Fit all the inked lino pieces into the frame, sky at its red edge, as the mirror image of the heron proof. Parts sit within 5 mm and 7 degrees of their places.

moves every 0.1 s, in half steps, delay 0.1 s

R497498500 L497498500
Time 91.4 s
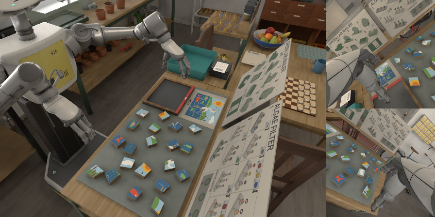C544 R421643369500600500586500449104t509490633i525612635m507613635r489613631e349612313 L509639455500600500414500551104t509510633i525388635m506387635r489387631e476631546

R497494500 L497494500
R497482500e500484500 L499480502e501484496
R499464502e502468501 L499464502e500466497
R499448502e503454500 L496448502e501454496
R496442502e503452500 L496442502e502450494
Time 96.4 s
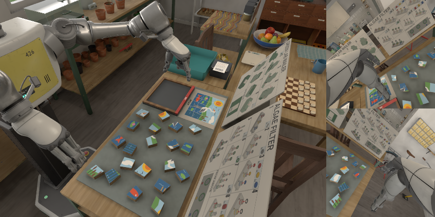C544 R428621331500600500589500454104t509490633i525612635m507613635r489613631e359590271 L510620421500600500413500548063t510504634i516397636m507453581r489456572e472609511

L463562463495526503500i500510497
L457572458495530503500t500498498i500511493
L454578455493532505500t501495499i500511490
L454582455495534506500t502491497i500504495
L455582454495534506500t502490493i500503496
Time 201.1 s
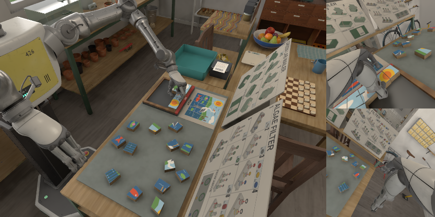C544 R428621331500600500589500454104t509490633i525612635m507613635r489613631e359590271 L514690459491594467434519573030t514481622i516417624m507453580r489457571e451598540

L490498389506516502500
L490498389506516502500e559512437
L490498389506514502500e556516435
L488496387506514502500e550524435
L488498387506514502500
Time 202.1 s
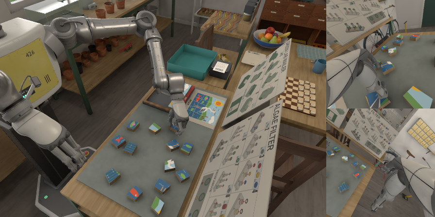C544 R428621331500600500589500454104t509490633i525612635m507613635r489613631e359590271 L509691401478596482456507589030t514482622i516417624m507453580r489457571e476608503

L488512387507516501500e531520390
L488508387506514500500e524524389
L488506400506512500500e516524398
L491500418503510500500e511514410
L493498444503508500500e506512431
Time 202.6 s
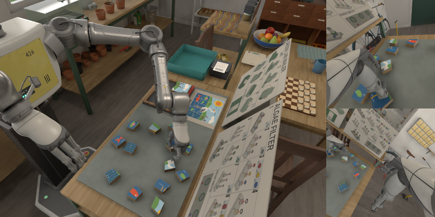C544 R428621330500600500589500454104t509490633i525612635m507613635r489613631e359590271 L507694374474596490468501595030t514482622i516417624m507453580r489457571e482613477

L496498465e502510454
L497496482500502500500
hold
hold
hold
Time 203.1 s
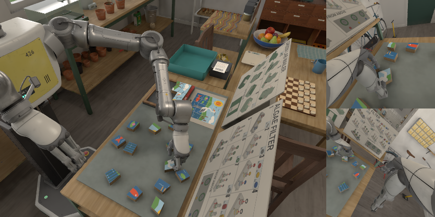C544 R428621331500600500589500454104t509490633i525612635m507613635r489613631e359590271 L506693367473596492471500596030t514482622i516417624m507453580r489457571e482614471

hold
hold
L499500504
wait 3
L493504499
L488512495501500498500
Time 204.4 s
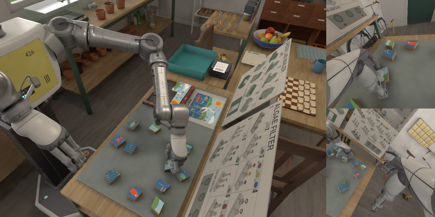C544 R428621330500600500589500454104t509490633i525612635m507613635r489613631e359590271 L504699366474596493471499596030t514482622i516417624m507453580r489457571e481617470

hold
hold
L497496503
Lt500498500i500501500
Lt501495500i501505500
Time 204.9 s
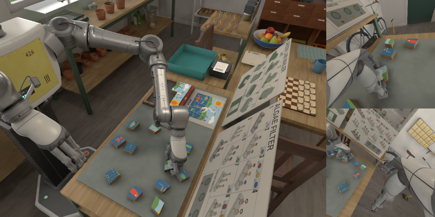C544 R428621331500600500589500454104t509490633i525612635m507613635r489613631e359590271 L504700366474596492471500596030t514481622i516418624m507453580r489457571e481617470

Lt501492500i501508500
Lt501490500i501510500
Lt500501500i500501500
Lt500498499i501504498m500500499r500500499
Lt500493498i501509496m500500496r500500497
Lt501489498i502512496
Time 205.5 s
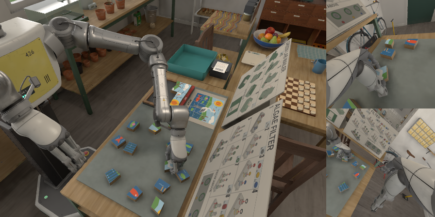C544 R428621330500600500589500454104t509490633i525612635m507613635r489613631e359590271 L504700366474596493471500596024t515478622i517423623m507453579r489457571e481617470

Lt500489498i501510497m500500497r500500497
Lt501487498i502511497m500500497r500500497
Lt501487498m500500497r500500497
L499494502t501488498m500500497r500500497
L499488502t501488497i502512496m500500497r500499497
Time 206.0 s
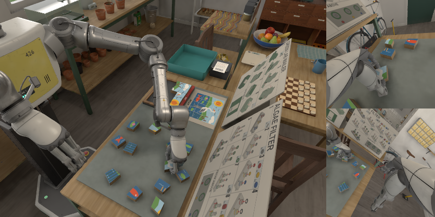C544 R428621330500600500589500454104t509490633i525612635m507613635r489613631e359590271 L504700366474596493471500596022t515476622i517424623m507453574r489457566e481617470

L499470502t501488497m500500497r500499497
L497454503t500488497m500500497r500499497
L497448513500496500500t500489497m500500497e505466515
L498456527500494500500t500489498m500499498r500499498
L500468552500488500500t501489498m500499498
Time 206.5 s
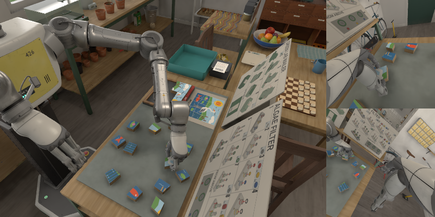C544 R428621330500600500589500454104t509490633i525612635m507613635r489613631e359590271 L504691367474596492469500595022t515476622i518423623m507453569r489456562e482610474

L503478576500484500500t501489498m500499499r500498499
L502488599500478500500t501488498
L503496610500476500500t501488498
L502500615500474500500t501488497
L502500615500474500500t501488497
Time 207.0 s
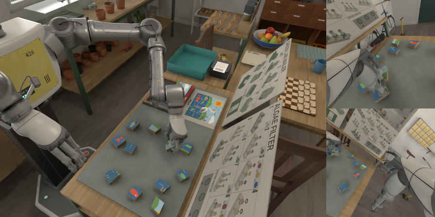C544 R428621331500600500589500454104t509490633i525612635m507613635r489613631e359590271 L506688386476596488455500589022t515476622i518423623m507452568r489454560e479607493

L502500615500474500500
L503500613500474500500e457490587
L503500613500476500500
L502498612500476500500
L501500613500474500500
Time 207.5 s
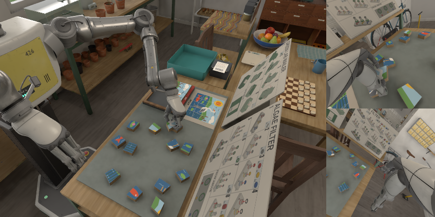C544 R428621331500600500589500454104t509490633i525612635m507613635r489613631e359590271 L507688419481597483434500575022t515476622i518423623m507452568r489453560e465605524

L502500615500474500500
L503500613502474501500
L503498613502474501500
L502498612500476500500
L502500612500476500500
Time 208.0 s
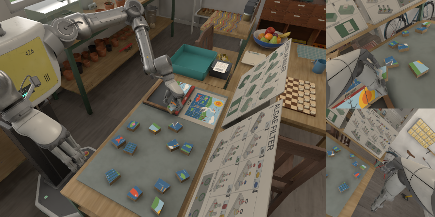C544 R428621331500600500589500454104t509490633i525612635m507613635r489613631e359590271 L509688448485597479418500557022t515476622i518424623m507452568r489453560e450598541

L503500613500474500500
L502500609500474500500
L501500595500478500500
L500502574500482500500
L500504550501488498500
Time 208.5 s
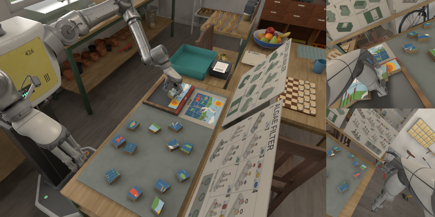C544 R428621331500600500589500454104t509490633i525612635m507613635r489613631e359590271 L510688475490597476408500539022t515476622i518424623m507452568r489453560e438591549

L498504530
L497504513500498500500
L497504503
hold
hold
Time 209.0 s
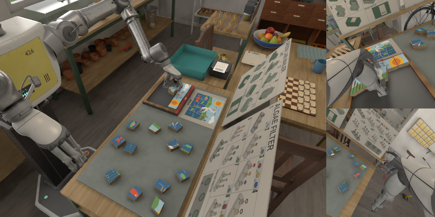C544 R428621331500600500589500454104t509490633i525612635m507613635r489613631e359590271 L511690481491597475406500535022t515476622i518424623m507452568r489453560e437592550

hold
hold
hold
L494498498
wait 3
L496498499501496498500
L496504499503492497500
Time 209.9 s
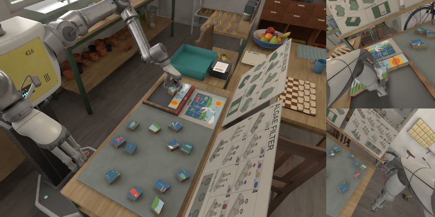C544 R428621331500600500589500454104t509490633i525612635m507613635r489613631e359590271 L511690480492597476406500534022t515476622i518424623m507452568r489453560e436592551

L494508498504492495500e499518502
L496510499e504512498
L496508499e504510498
L500506500498500499500
L500508503498500496500
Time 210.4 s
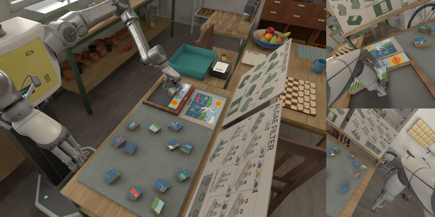C544 R428621331500600500589500454104t509490633i525612635m507613635r489613631e359590271 L510692480494597477405502531022t515476622i518424623m507452568r489453560e436595551

L503504505497500495500
L502504504496500492500
L499506502492500485500
L493508502488500477500
L488510505485500471500
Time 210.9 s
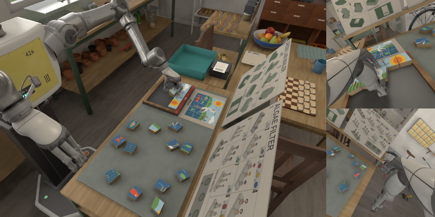C544 R428621331500600500589500454104t509490633i525612635m507613635r489613631e359590271 L512694481505596472406514531022t515476622i518424623m507452568r489453560e429607555

L488508508485500471500
L492504509490498481500
hold
L497498497500500497500
hold
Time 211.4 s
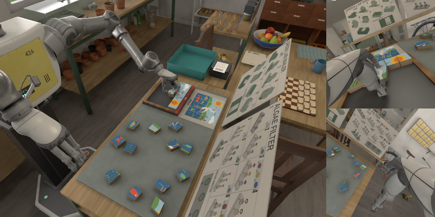C544 R428621331500600500589500454104t509490633i525612635m507613635r489613631e359590271 L511696482517592465408528529022t515476622i518424623m507452568r489453560e417623558

hold
L498498499t502491499i501509498
L500498500t501497500i500503500
L501498498t500501500i500499500
L501496498
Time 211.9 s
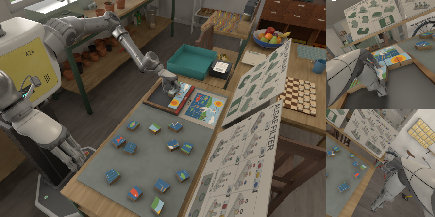C544 R428621331500600500589500454104t509490633i525612635m507613635r489613631e359590271 L511696482518592465409528529024t515477622i517422624m507452568r489453560e417623558

L501492498
L498484499t500501500i500499500
L497476500t500502500i500498500
L497472497t500503500i500497500
L495474488t500501500m500501504r500501503
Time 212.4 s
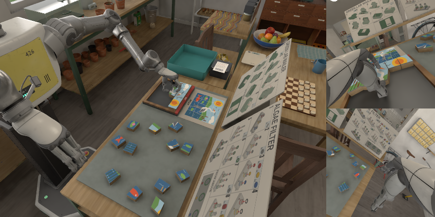C544 R428621331500600500589500454104t509490633i525612635m507613635r489613631e359590271 L512693482518592465409528529027t515479622i518421624m507452568r489453560e418621558

L494482474i499499500m500501506r500501506
L492490451500502503500m500500506
L490494428502502504500m500500507r500501506e552488479
L487496407502502504500m500500506r500501505e566492469
L486496396502502504500m500501505r500502504e568504463
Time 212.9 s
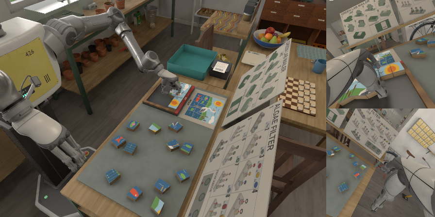C544 R428621331500600500589500454104t509490633i525612635m507613635r489613631e359591271 L510690467515593466408526530028t515480622i517419624m507453577r489455569e427617555

L485496391500504506500r500501503e565522458
L484496392502504507500e564530452
L484496392503504505500m500500501e564536447
L484496389503504505500
L484496389502502504500
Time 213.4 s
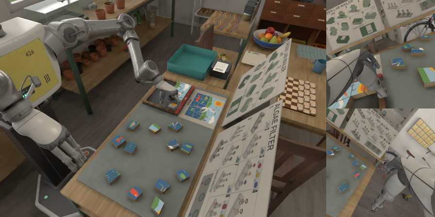C544 R428621331500600500589500454104t509490633i525612635m507613635r489613631e359590271 L506690439509594467408521533027t515480622i517419624m507453580r489456571e443625542

L485496391502502504500
L484496392502502504500
L484496392502504507500e557542415
L485498391e555536410
L487498392502502504500e549536405
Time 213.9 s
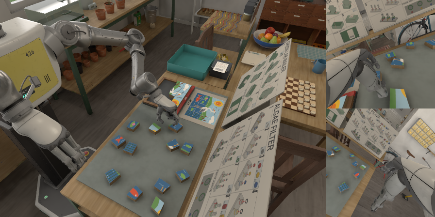C544 R428621331500600500589500454104t509490633i525612635m507613635r489613631e359590271 L503690411504595469408516535027t515480622i517419624m507453580r489456571e457637522

L485496391503502505500
L484496392503504505500
L484496392502504504500
L486498393502502504500e530522394
L486498393502502504500e527514391
